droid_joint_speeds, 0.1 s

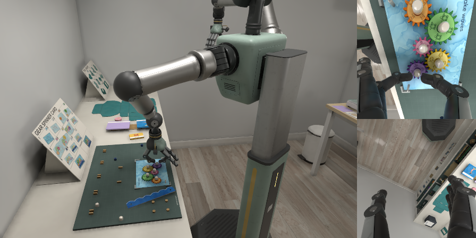R joints -33 147 29 79 -81 48 24, 557 -404 488, 0 0 -100, 0 100 0, 126, tips 0 -75 145, 23 74 147, 0 74 147, -23 74 147. L joints 65 81 -110 126 -54 -26 -9, 269 369 35, -2 -2 -100, 70 71 -3, 14, tips 0 17 127, 23 -95 135, 0 -15 129, -23 -96 135. Torso joints 829. Base. Camera -521 987 744, 65 -63 -42, -69 -72 1

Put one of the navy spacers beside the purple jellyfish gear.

[-0.02, 0.02, -0.01, -0.03, 0.00, 0.01, -0.01, 0.00, 0.000, 0.000, 0.000, 0.000, 0.000, 0.000, 0.000, 0.000, 0.000, 0.000, 0.000, 0.000, 0.15, -0.33, 0.20, -0.19, -0.33, 0.20, 0.29, 0.80, 0.000, 0.000, 0.000, 0.000, -0.010, -0.010, 0.000, -0.012, 0.000, 0.000, -0.017, -0.012, 0.000, 0.000, 0.000, 0.00]
